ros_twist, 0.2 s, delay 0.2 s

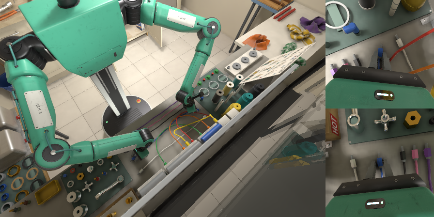R 544 -151 17, 1 -50 -87, -100 -2 0, 24. L 546 349 16, 28 42 -86, 83 -55 1, 13. Base. Camera 756 -107 923, -35 28 -89, 63 78 0

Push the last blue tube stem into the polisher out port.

right_twist: {linear: {x: 0.000, y: 0.000, z: 0.000}, angular: {x: 0.00, y: 0.00, z: 0.00}}
right_gripper: {position: 0.000}
left_twist: {linear: {x: 0.000, y: 0.000, z: 0.000}, angular: {x: 0.00, y: 0.00, z: 0.00}}
left_gripper: {position: 0.000}
cmd_vel: {linear: {x: 0.000, y: 0.000}, angular: {z: 0.00}}
